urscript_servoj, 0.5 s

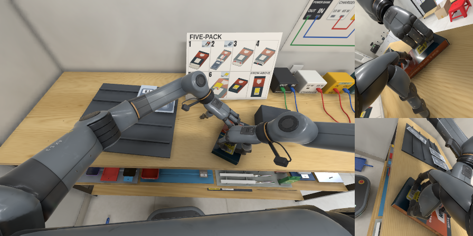R joints 6 114 -45 133 -47 18 115, 342 -225 30, -3 0 -100, 54 84 -1, 12, tips 17 26 108, 26 66 109, 6 44 75, -13 40 67. L joints 62 9 -60 56 -80 67 95, 468 -206 22, 6 -18 -98, 58 81 -11, 96, tips 17 28 115, 31 -121 115, 6 -121 116, -20 -122 112. Torso joints 637. Base. Head -4 53. Camera 124 -5 534, 60 -4 -80, -7 -100 0
servoj([0.0976, 1.9966, -0.7792, 2.3226, -0.8277, 0.3083, 2.0121]) # right
rq_move(222) # right
set_thumb([0.017, 0.026, 0.108]) # right
set_index([0.026, 0.066, 0.109]) # right
set_middle([0.006, 0.044, 0.075]) # right
set_ring([-0.013, 0.040, 0.067]) # right
servoj([1.0861, 0.1556, -1.0491, 0.9797, -1.3994, 1.1708, 1.6585]) # left
rq_move(0) # left
set_thumb([0.017, 0.028, 0.115]) # left
set_index([0.031, -0.121, 0.115]) # left
set_middle([0.006, -0.121, 0.116]) # left
set_ring([-0.020, -0.122, 0.112]) # left
set_torso([0.637])
set_base([0.000, 0.000, 0.0000])
set_head([-0.0730, 0.9205])

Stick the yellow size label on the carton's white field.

servoj([0.0847, 1.9375, -0.7331, 2.2888, -0.9514, 0.3462, 2.1346]) # right
rq_move(224) # right
set_index([0.026, 0.066, 0.108]) # right
set_ring([-0.013, 0.040, 0.066]) # right
servoj([1.0912, 0.1531, -1.0594, 0.9757, -1.4130, 1.1670, 1.6639]) # left
set_thumb([0.017, 0.029, 0.115]) # left
set_index([0.031, -0.117, 0.117]) # left
set_middle([0.006, -0.120, 0.116]) # left
set_ring([-0.019, -0.122, 0.112]) # left
set_base([0.000, 0.000, 0.0001])
